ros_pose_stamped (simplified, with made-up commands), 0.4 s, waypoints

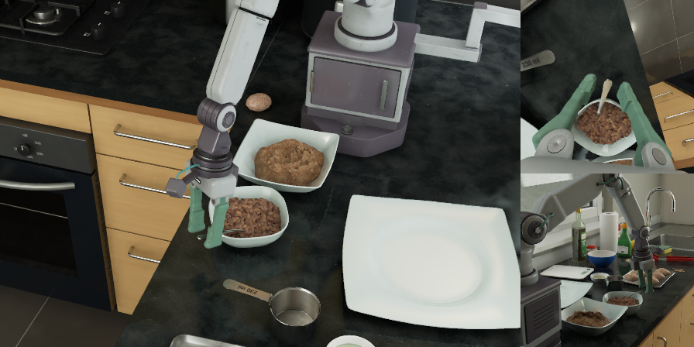R 488 -173 76, 21 -4 -98, -62 -78 -10, 36. Camera 1384 156 986, -75 -20 -64, -27 96 2
pose: {position: {x: 0.4879, y: -0.1729, z: 0.0757}, orientation: {x: -0.938, y: 0.331, z: -0.104, w: 0.016}}
gripper: {position: 0.0364}

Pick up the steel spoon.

pose: {position: {x: 0.4893, y: -0.1733, z: 0.0699}, orientation: {x: -0.937, y: 0.331, z: -0.106, w: 0.016}}
